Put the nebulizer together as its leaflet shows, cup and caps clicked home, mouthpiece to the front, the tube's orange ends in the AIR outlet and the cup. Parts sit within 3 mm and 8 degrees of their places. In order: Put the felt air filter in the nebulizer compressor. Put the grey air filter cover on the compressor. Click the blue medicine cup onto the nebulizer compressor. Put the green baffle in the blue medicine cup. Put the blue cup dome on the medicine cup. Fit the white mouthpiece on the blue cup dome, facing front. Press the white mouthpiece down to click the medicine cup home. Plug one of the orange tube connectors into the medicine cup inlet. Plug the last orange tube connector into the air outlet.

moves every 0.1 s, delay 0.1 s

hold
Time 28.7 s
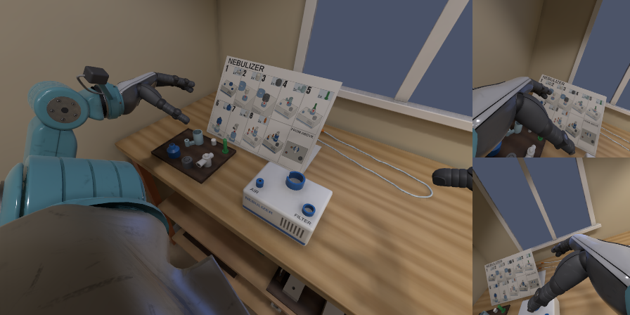C542 R560532287453542578585496553096t515488623i521606624m504606625e607556199 L473553356588546513504519402096t515512623i524395624m506394625e411594286 E553542

hold
Li501500500
Li502500500m501500500
Lm502500500
hold
hold
Li501500500
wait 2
B500500506
B500500520
B500500537
B500500551
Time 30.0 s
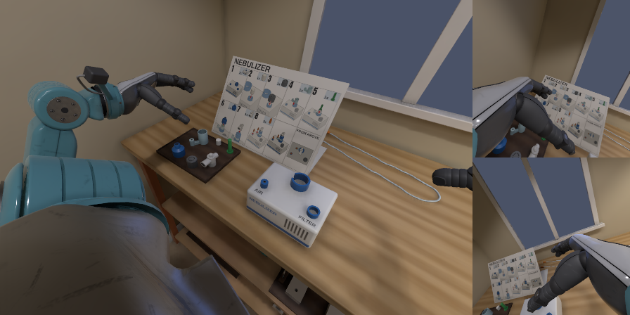C542 R560532287453542578585496553096t515488623i521606624m504606625e606556197 L473553356588546513504519402096t515512623i524395624m506394625e412594288 E553542

B500500559
B500500559
B500500551
B500500537
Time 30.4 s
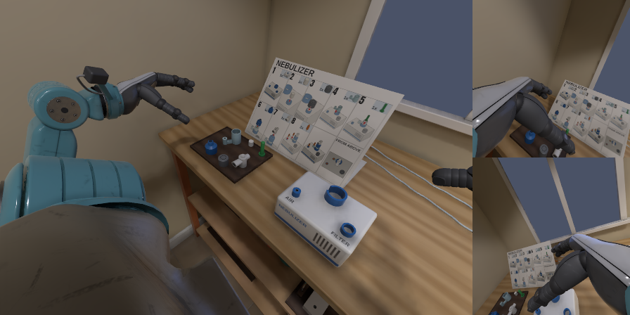C542 R560532287453542578585496553096t515488623i521606624m504606625e606556196 L473553356588546513504519402096t515512623i524395624m506394625e413594288 E553542

B500500518
hold
hold
hold
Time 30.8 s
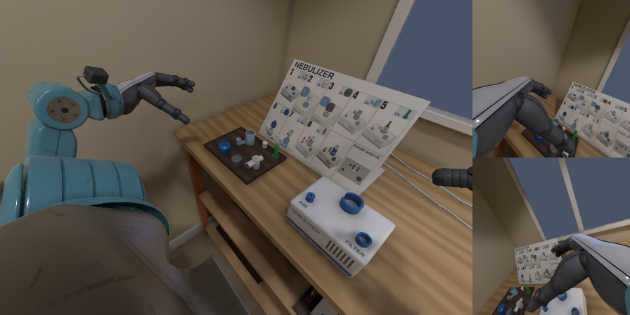C542 R560532287453542578585496553096t515488623i521606624m504606625e607556199 L473553356588546513504519402096t515512623i524395624m506394625e411594286 E553542

hold
L507504507499499503500t500499500i500503501m500501500
L515509514498499506500t500494501i500510501m500507500
L523514519497498509500t500489501i500515501m500512500
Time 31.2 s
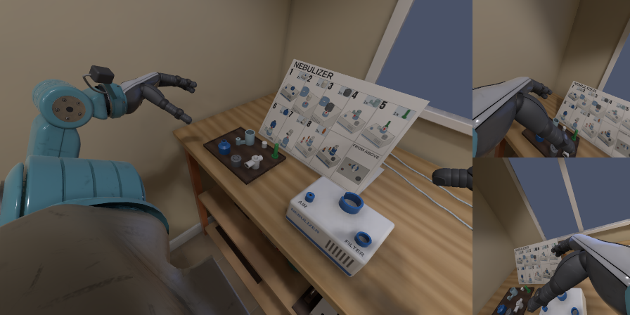C542 R560532287453542578585496553096t515488623i521606624m504606625e607556199 L475554358586549513505518402096t515511623i524396625m506394625e411593288 E553542

L528517521497497511500t500485501i500512500m500512500
L531519521497496512500t500487500i500510500m500512500
L531519522497496512500t500488500i500511500m500512500
L530519523497497512500t500487500i500512500m500512500
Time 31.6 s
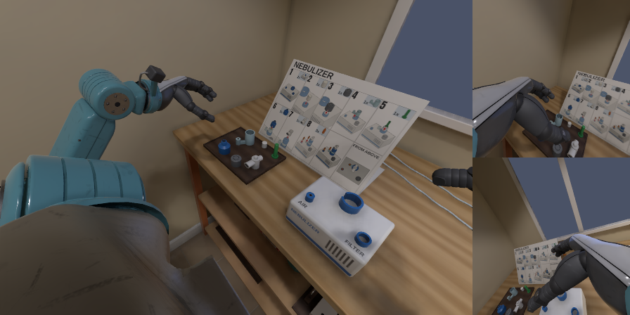C542 R560532287454542578585496553096t515488623i521606624m504606625e607556199 L486562366577562514506515401070t515495624i524412626m506409625e409587299 E553542

L529520523497497512500t500487500i500511500m500512500
L529521523497497512500t500489500i500505500m500512500
L530521523497498512500t500497500i500505500m500505500
L530521523497498512500t500498500i500504500m500505500
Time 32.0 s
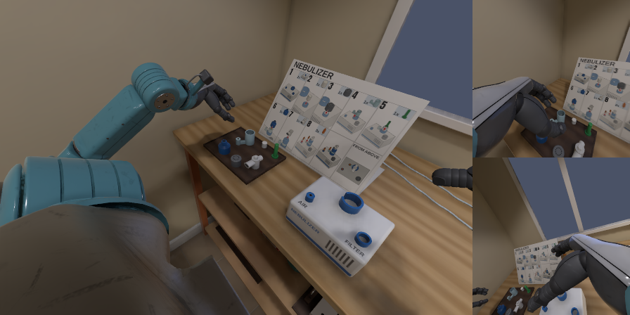C542 R560532287454542578585496553096t515488623i521606624m504606625e607556199 L498571376565575513507511401043t515482624i524424626m506424625e411577316 E553542

L529522522497498512500t500497500e513456540
L529523522497498512500t500493499i500504499m500505499
L529524521496498512500t500499500i500501500m500501500
L527524521497498512500t500496499i500503499m500503499
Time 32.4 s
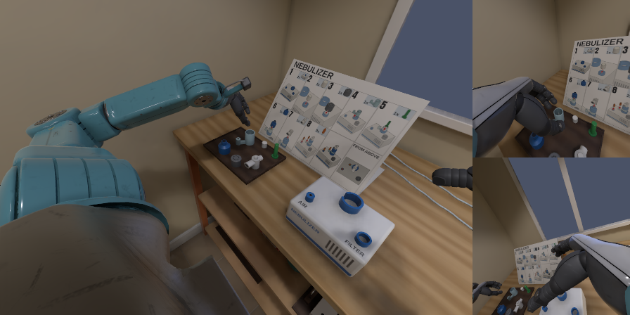C542 R560532287454542578585496553096t515488623i521606624m504606625e607556199 L510581385550586510508507401034t515478624i524429625m506428625e417560333 E553542

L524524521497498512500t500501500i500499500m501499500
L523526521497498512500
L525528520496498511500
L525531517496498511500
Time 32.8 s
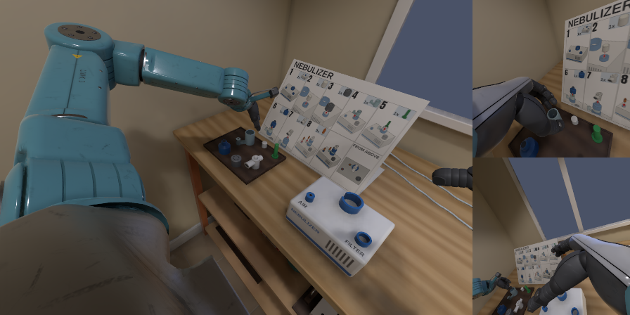C542 R560532287454542578585496553096t515488623i521606624m504606625e607556199 L519592393534594508509505401035t515478624i524428625m507428625e435527346 E553542

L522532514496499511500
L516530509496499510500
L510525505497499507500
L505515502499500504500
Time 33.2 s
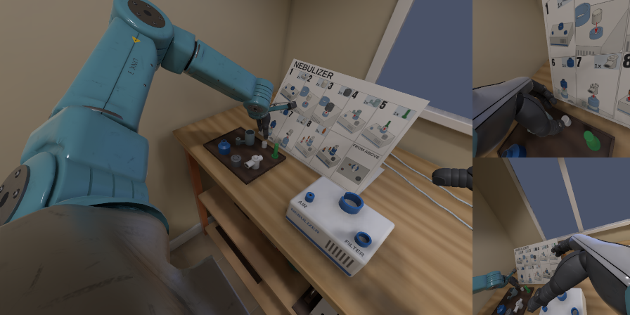C542 R560532287454542578585496553096t515488623i521606624m504606625e606556199 L526605398519598502511500401035t515478624i524428625m507428625e459519350 E553542

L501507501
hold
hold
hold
